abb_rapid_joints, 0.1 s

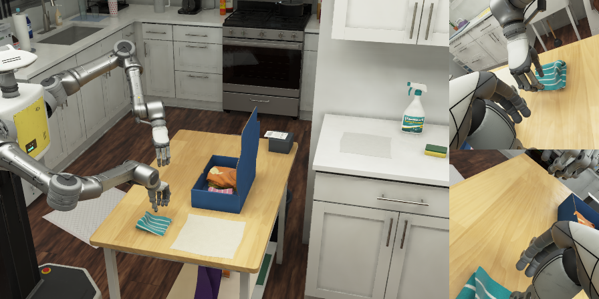R joints 68 36 -77 95 83 -45 -15, 625 28 62, 0 0 -100, 11 99 0, 29, tips 15 28 134, 25 74 135, 6 73 135, -11 74 131. L joints 96 75 -114 124 84 -20 8, 577 216 172, 0 0 -100, -50 87 0, 44, tips 14 -21 134, 25 -81 135, 7 -81 135, -11 -81 131. Torso joints 740. Base. Camera 1273 -1701 1245, -18 87 -45, 98 21 0
T_ROB_R: MoveAbsJ [68.0,35.6,-77.0,95.1,83.4,-44.6,-15.2], vmax, fine, tool0;
T_ROB_R: g_MoveTo 29.2;
T_ROB_R: Set_thumb [14.9,28.1,134.0];
T_ROB_R: Set_index [24.6,73.8,135.3];
T_ROB_R: Set_middle [6.4,73.3,135.1];
T_ROB_R: Set_ring [-11.0,73.8,131.4];
T_ROB_L: MoveAbsJ [95.9,75.2,-113.9,124.0,84.2,-19.9,7.6], vmax, fine, tool0;
T_ROB_L: g_MoveTo 43.6;
T_ROB_L: Set_thumb [13.7,-21.0,133.9];
T_ROB_L: Set_index [24.5,-80.6,135.0];
T_ROB_L: Set_middle [6.7,-80.9,135.2];
T_ROB_L: Set_ring [-11.3,-81.2,131.3];
Set_torso [740.2];
Set_base [0.0,0.0,0.0];

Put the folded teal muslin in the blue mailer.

T_ROB_R: MoveAbsJ [69.0,35.9,-76.3,95.8,84.1,-45.7,-14.5], vmax, fine, tool0;
T_ROB_R: g_MoveTo 28.9;
T_ROB_R: Set_thumb [15.0,27.7,134.4];
T_ROB_R: Set_index [24.5,73.8,136.0];
T_ROB_R: Set_middle [6.3,73.2,135.5];
T_ROB_R: Set_ring [-11.0,73.7,131.3];
T_ROB_L: g_MoveTo 43.7;
T_ROB_L: Set_thumb [14.2,-20.7,133.9];
T_ROB_L: Set_middle [6.7,-81.1,135.2];
T_ROB_L: Set_ring [-11.2,-81.6,131.3];
Set_base [0.0,-0.2,0.0];
